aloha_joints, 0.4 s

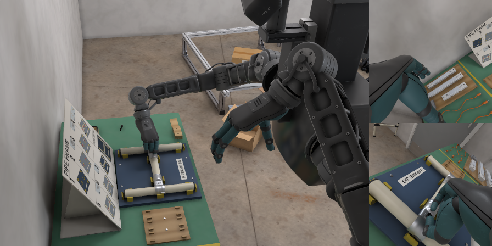R joints 15 56 -21 88 94 -89 -95, 429 -383 800, 0 -1 -100, -22 98 -1, 5, tips 17 33 107, 18 61 108, 7 43 74, -10 40 66. L joints 120 71 -56 135 108 -110 66, 293 246 1296, 0 0 -100, -100 0 0, 96, tips 15 12 123, 21 -106 124, 4 -106 125, -13 -107 122. Torso joints 339. Base. Camera 544 908 1848, -15 -80 -58, -99 17 2
[2.088, 1.246, -0.973, 2.359, 1.891, -1.927, 1.159, 1.00, 0.015, 0.012, 0.123, 0.021, -0.106, 0.124, 0.004, -0.106, 0.125, -0.013, -0.107, 0.122, 0.259, 0.977, -0.360, 1.530, 1.634, -1.554, -1.656, 0.05, 0.017, 0.033, 0.107, 0.018, 0.061, 0.108, 0.007, 0.043, 0.074, -0.010, 0.040, 0.066, 0.339, 0.000, 0.000, 0.000]

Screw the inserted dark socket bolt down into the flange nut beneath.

[2.088, 1.247, -0.972, 2.358, 1.891, -1.927, 1.159, 1.00, 0.015, 0.012, 0.123, 0.021, -0.106, 0.124, 0.004, -0.106, 0.125, -0.013, -0.107, 0.122, 0.258, 0.974, -0.362, 1.527, 1.627, -1.550, -1.654, 0.00, 0.017, 0.038, 0.106, 0.018, 0.056, 0.108, 0.007, 0.044, 0.074, -0.010, 0.040, 0.066, 0.339, 0.000, 0.000, 0.000]
